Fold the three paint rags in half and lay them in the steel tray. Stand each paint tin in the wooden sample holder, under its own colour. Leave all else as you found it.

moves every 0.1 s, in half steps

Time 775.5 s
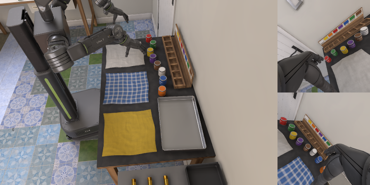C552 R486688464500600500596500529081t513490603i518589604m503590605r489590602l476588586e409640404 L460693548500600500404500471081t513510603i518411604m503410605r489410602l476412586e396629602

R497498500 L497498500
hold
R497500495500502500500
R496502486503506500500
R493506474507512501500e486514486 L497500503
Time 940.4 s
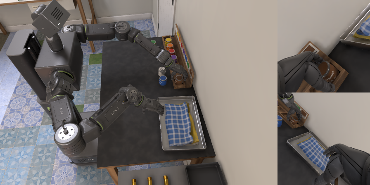C552 R507714383506600500600494508072t513497604i517582605m503582605r489582602l477582589e429666325 L552740458509600499402509516065t513499604i518422606m503422605r489422603l477421590e466681507

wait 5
L495488503
L495476503
L493456502e499474507
L487442503e498462512
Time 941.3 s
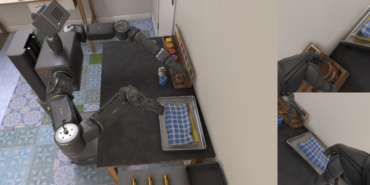C552 R507714383506600500600494508072t513497604i517582605m503582605r489582602l477582589e429666325 L552737458509600499402509516065t513499604i518422606m503422605r489422603l477421590e466679508

L471438504
L448440507
L427454510499498502500
L413470512
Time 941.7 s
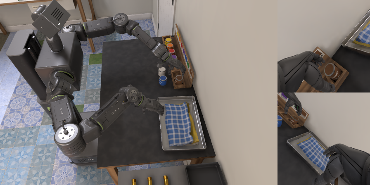C552 R507714383506600500600494508072t513497604i517582605m503582605r489582602l477582589e429667325 L545728458509600499402509516065t513499604i518422606m503422605r489422603l477421590e465671515

L409496511499496502500
L412520510e484490551
L426544509e491502534
L441560506
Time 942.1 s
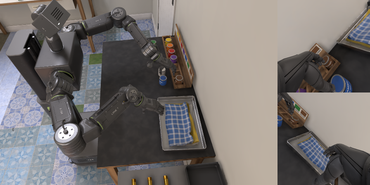C552 R507713383506600500600494508072t513497604i517582605m503582605r489582602l477582589e429666325 L533728460509600499401509514065t513499604i518422606m503422605r489422603l477421590e462668524

L461566507
L476560504
L487548503
L493536502
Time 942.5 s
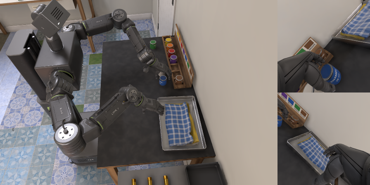C552 R507714383506600500600494508072t513497604i517582605m503582605r489582602l477582589e429666325 L527739460509600499401509514065t513499604i518422606m503422605r489422603l477421590e462673526

hold
hold
L497502500
hold
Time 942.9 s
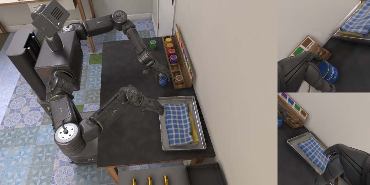C552 R507714383506600500600494508072t513497604i517582605m503582605r489582602l477582589e429666325 L527742460508600499401509514065t513499604i518422606m503422605r489422603l477421590e462674526

hold
hold
Lt500494500i500504500m500505500r500505500l500504501
Lt500488500i500509500m500511500r500510500l500509502
Lt500487500i500510500m500512500r500511500l500511501
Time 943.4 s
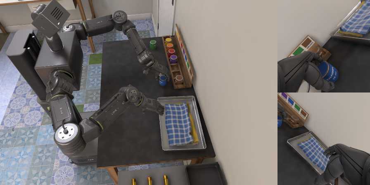C552 R507714383506600500600494508072t513497604i517582605m503582605r489582602l477582589e429666325 L527742460508600499401509514056t513494604i518426606m503427605r489426603l477425591e462675526

Lt500489500i500510500m500511500r500511500l500506500
Lt500496500i500503500m500505500r500505500l500504500
Lt500501500m500501500r500505500l500504500
Lt501484497i499508499m500504499
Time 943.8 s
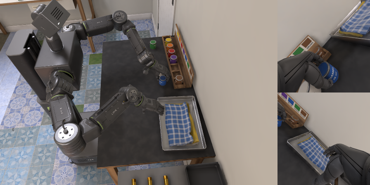C552 R507714383506600500600494508072t513497604i517582605m503582605r489582602l477582589e429666325 L527742460508600499401509514042t513488605i518432606m503434606r489437603l477434592e462675526

Lt502467490i499517496m501508497
Lt504458483i499523494m501512496
Lt504462486i500522495
Lt504465487i499524495m500514497r500503500l500503500
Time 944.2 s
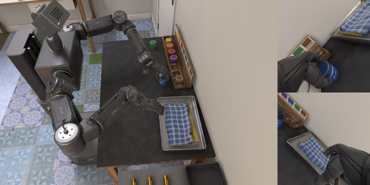C552 R507714383506600500600494508072t513497604i517582605m503582605r489582602l477582589e429666325 L527742460508600499401509514038t513484604i518432605m503434605r489438603l477436592e462675526

Lt503469489i499521496
Lt502474492i499518497m500511498
Lt502480495i500515498m501509498
Lt501484496i500512498m501508498
Lt501487498i499510499m501507499
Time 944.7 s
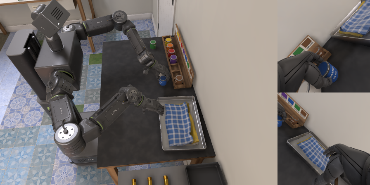C552 R507714383506600500600494508072t513497604i517582605m503582605r489582602l477582589e429666325 L527742460508600499401509514039t513485604i518432605m503434606r489441603l477439592e462675526

L499496502t500490499i499509499m501506499
L497486503t500488498i499509499
L497474503t501484497i500510499m500506498
L499454504t501482496m500507498
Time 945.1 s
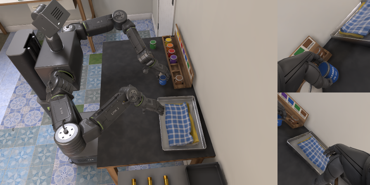C552 R507714383506600500600494508072t513497604i517582605m503582605r489582602l477582589e429666325 L527740460508600499401509514039t513486605i518433605m503435605r489441603l477439592e462674526

L501436506t501479495i499512498e496460502
L506418512500498500500t502478495i499513498m501508498e493452505
L515412523t502477495
L530426542
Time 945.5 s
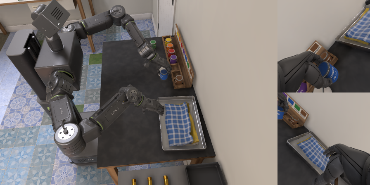C552 R507714383506600500600494508072t513497604i517582605m503582605r489582602l477582589e429666325 L528727462508600499401509514039t513486605i518433605m503435605r489441603l477439592e461667527

L543446561500498500500t501478495m500508498
L555468575500496500500t501479495
L560482582
L563492585500496500500t501481495i499512498m501507498
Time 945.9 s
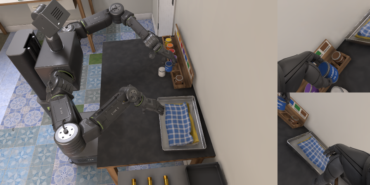C552 R507714383506600500600494508072t513497604i517582605m503582605r489582602l477582589e429666325 L536722472508600499401508512039t513486605i518433605m503435605r489441603l477439592e459665531

L561502583500496500500t501481496
L556516580500496497500i499511498e503522503
L550528572500496497500e505522497
L538540554e505526494
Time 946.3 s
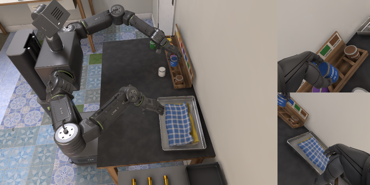C552 R507714383506600500600494508072t513497604i517582605m503582605r489582602l477582589e429666325 L547725486508600499401508510039t513486604i518433605m503435605r489441603l477439592e459668532

L525546536e506532492
L512544520t501479495i500512498
L504536511
hold
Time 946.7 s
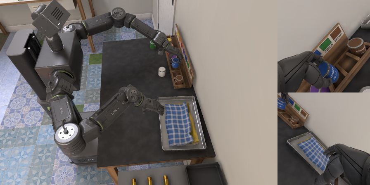C552 R507714383506600500600494508072t513497604i517582605m503582605r489582602l477582589e429666325 L549732489508600499401509510039t513486604i518433605m503435605r489441603l477439592e460673532

hold
hold
hold
L497500500
L497504500
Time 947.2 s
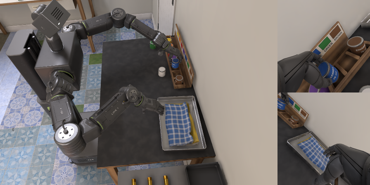C552 R507714383506600500600494508072t513497604i517582605m503582605r489582602l477582589e429666325 L549733490509600499401509510039t513486604i518433605m503435605r489441603l477439592e460674532

L497508500
L496510502
L496512502
L496512502
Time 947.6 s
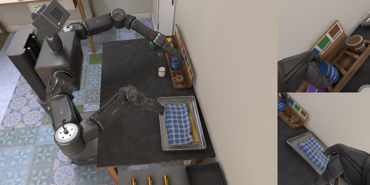C552 R507714383506600500600494508072t513497604i517582605m503582605r489582602l477582589e429666325 L549735490509600499401509510039t513486604i518433605m503435605r489441603l477439592e460675531

L497512500
L497512500
L497514500
L499512502t503479495
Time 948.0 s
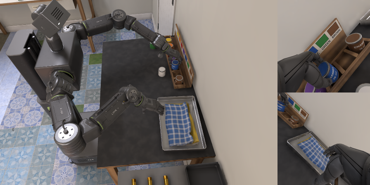C552 R507714383506600500600494508072t513497604i517582605m503582605r489582602l477582589e429666325 L549737490509600499401509510039t513486604i518433605m503435605r489441603l477439592e460676531

L499510502
L496508502
L496506502
L496506502
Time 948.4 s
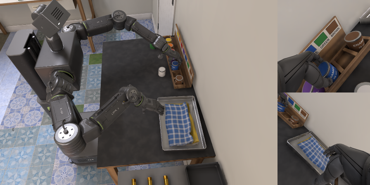C552 R507714383506600500600494508072t513497604i517582605m503582605r489582602l477582589e429666325 L549739490509600499401509510039t514485604i518433605m503435605r489441603l477439592e460677531

L497504500
hold
L497500500
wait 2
Lt500479495i499513498
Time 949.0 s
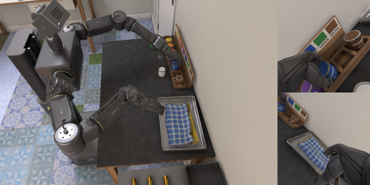C552 R507714383506600500600494508072t513497604i517582605m503582605r489582602l477582589e429666325 L549740489509600499401509510039t514485604i518433605m503435605r489441603l477439592e460677531

L497500503t500484497i499510499m500506499
Lt500495500i500503500m500502500
Lt500501500i500499500m500499500r500499500l500499500
Lt500501500i500499500m500499500r500498500l500498500
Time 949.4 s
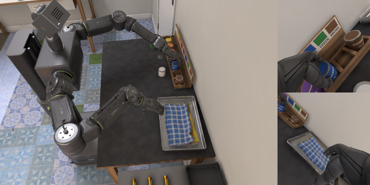C552 R507714383506600500600494508072t513497604i517582605m503582605r489582602l477582589e429666325 L549740490509600499401509510041t514487605i518432605m503434606r489441603l477439592e460677531

Lt500502500i500498500m500498500r500497500l500497500
L497500500t500502500i500498500m500498500r500497500l500497500
Lt500507500i500495500m500495500r500493500l500493500
Lt500511500i500490500m500490500r500486500l500486499
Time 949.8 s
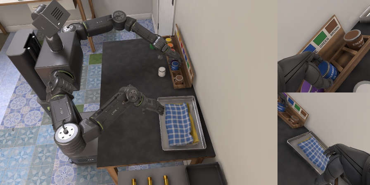C552 R507714383506600500600494508072t513497604i517582605m503582605r489582602l477582589e429666325 L549740490509600499401509510045t514488605i518430605m503432606r489438603l477435592e460678531

Lt499510500r500486500l500487498
Li499497500r500489499
Lr500495499l500498499
hold
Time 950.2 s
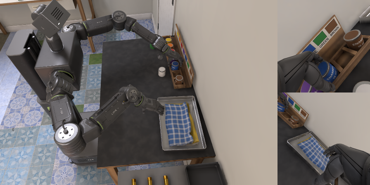C552 R507714383506600500600494508072t513497604i517582605m503582605r489582602l477582589e429666325 L549740490509600499401509510064t513499605i518422605m503423606r489422602l478424591e460678531

hold
hold
L499488502
L497474500
L494456501
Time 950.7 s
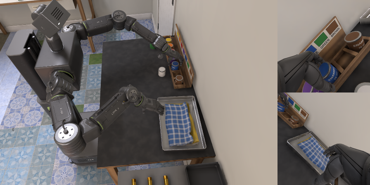C552 R507714383506600500600494508072t513497604i517582605m503582605r489582602l477582589e429666325 L549738490509600499401509510065t513500605i517422606m503423606r489422602l478424591e460677531

L488442498
L474436491500498500500e491458514
L456438482
L436452474
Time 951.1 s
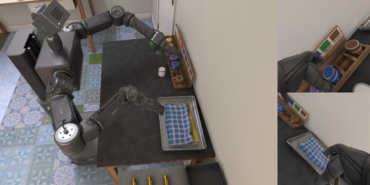C552 R507714383506600500600494508072t513497604i517582605m503582605r489582602l477582589e429666325 L545728488509600499401509509065t513500605i517422606m503423606r489421602l478424591e458671534

L423470468502496501500
L417496466
L418520464499496502500
L432542470e496512512
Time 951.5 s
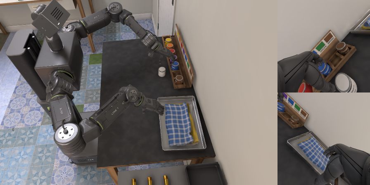C552 R507714383506600500600494508072t513497604i517582605m503582605r489582602l477582589e429666325 L533728482509600500401509507065t513500605i517422606m503423606r489421602l478424591e456668538

L446558477499498502500e503518500
L466564488
L479562494
L490548497500500500500
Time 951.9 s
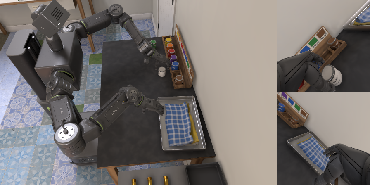C552 R507714383506600500600494508072t513497604i517582605m503582605r489582602l477582589e429666325 L528737480508600500401508506065t513500605i517422606m503423606r489421602l478424591e456671539

L493536499
hold
hold
hold
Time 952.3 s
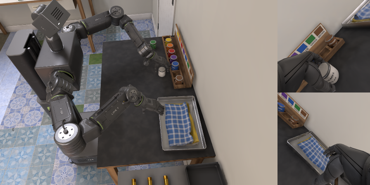C552 R507714383506600500600494508072t513497604i517582605m503582605r489582602l477582589e429666325 L527741479508600500401508506065t513500605i517422606m503423606r489421602l478424591e456674538

L499500502
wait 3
Lt500498500i500502500m500503500r500503500l499503501
Lt500492500i500508500m500508500r500509500l499508501
Lt500488500i500511500m500512500r500513500l499511500
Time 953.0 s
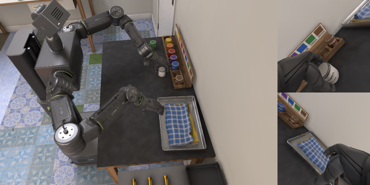C552 R507714383506600500600494508072t513497604i517582605m503582605r489582602l477582589e429666325 L527741479508600500401508506062t513499605i517423606m503424606r489423602l477426592e456674538

Lt500489500i500511500m500512500r500512500
Lt500491500i500504500m500505500r500505500
Lt500497500i500505500m500504500r500504500l500498499
Lt501486498i500508499m500504499r500504500l500502500
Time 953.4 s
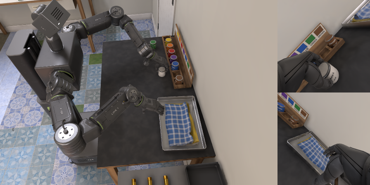C552 R507714383506600500600494508072t513497604i517582605m503582605r489582602l477582589e429666325 L527741479508600500401508506042t513488605i517433606m503435606r489435602l477436592e456674538

Lt502470491i500517496m500509497
Lt504459484i499523494m501512496
Lt503464487i499521495m501511497
Lt503467489i499523495m501514497r500504500l500503500
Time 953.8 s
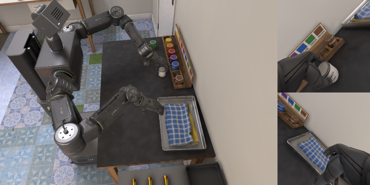C552 R507714383506600500600494508072t513497604i517582605m503582605r489582602l477582589e429666325 L527742480508600500401508506038t513485604i518433605m503435605r489439602l477438592e456674538

Lt502472492i500520496m500513497
Lt502479495i500516497m500510498
Lt501485497i499513498m501508498
Lt501489498i499510498m501506498
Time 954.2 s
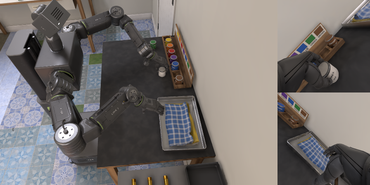C552 R507714383506600500600494508072t513497604i517582605m503582605r489582602l477582589e429666325 L527741479508600500401508506039t513486605i518434605m503436606r489443602l477441592e456674538

L497492500t500494499i499508499m501505499
L497482500t500494499i499507499m500504499
L497462503t501488498i499508499m500505499
L499442504t502481497i499511499m500506499
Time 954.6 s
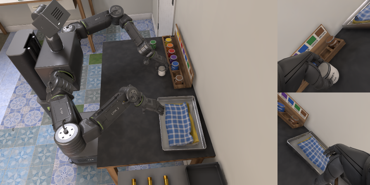C552 R507714383506600500600494508072t513497604i517582605m503582605r489582602l477582589e429666325 L527738480508600500401508506040t513488604i517435605m503437605r489443602l477441592e456673539

L500424513t502475495i500514498m501507499
L503412525m501507498e482454519
L506418546500498500500t501478495e477456525
L512436571500496500500t501481496i499513498e473470533
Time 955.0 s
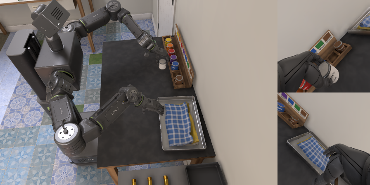C552 R507714383506600500600494508072t513497604i517582605m503582605r489582602l477582589e429666325 L528726484509600500401509506039t513487605i518435606m503437606r489443602l477441592e453666542

L514458591500494500500t501483497i499511498m500506498e466482542
L516472604500492500500t501484497
L518480608500492500500t501485497i499510498
L517486609500490500500m501505499
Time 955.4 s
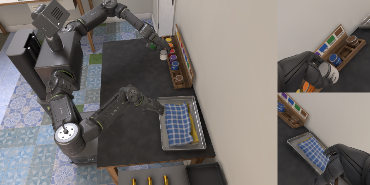C552 R507714383506600500600494508072t513497604i517582605m503582605r489582602l477582589e429666325 L531721500508600500400508502039t513488604i518435605m503437605r489443602l477441592e448664549

L517488609500490500500
L517492609501490498500t502482497i499511498m501506499e473506530
L518492608500490500500t502480496i499512498e478504524
L518494610500490500500e477504522
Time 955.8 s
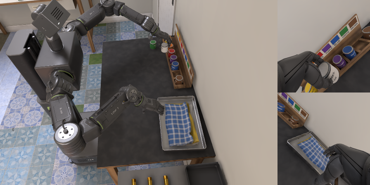C552 R507713383506600500600494508072t513497604i517582605m503582605r489582602l477582589e429666325 L534720516508600500400508497039t513487604i518435605m504437606r489443602l477441592e443665554

L517496609500490500500e482508519
L517498609501490498500e485510516
L518498608501490498500e491512511
L518500608501490498500e494514508
